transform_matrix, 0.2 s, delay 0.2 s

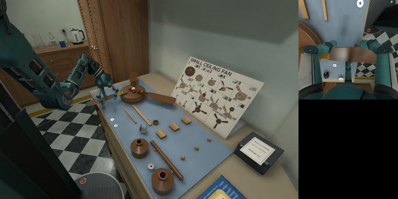R 217 340 78, 3 -8 -100, -100 -5 -2, 71, tips 0 -42 152, 37 21 152, -41 24 152. Base. Camera 441 -378 566, 3 81 -58, 100 -6 -2
matrix: 0.053 -0.998 0.026 0.217 -0.995 -0.055 -0.082 0.340 0.084 -0.022 -0.996 0.078; gripper: 0.071; thumb: 0.000 -0.042 0.152; index: 0.037 0.021 0.152; middle: -0.041 0.024 0.152
base: 0.000 0.000 0.000

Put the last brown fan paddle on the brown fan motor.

matrix: 0.053 -0.998 0.026 0.217 -0.995 -0.055 -0.082 0.340 0.083 -0.022 -0.996 0.084; gripper: 0.057; thumb: 0.000 -0.041 0.152; index: 0.035 0.021 0.152; middle: -0.035 0.020 0.152
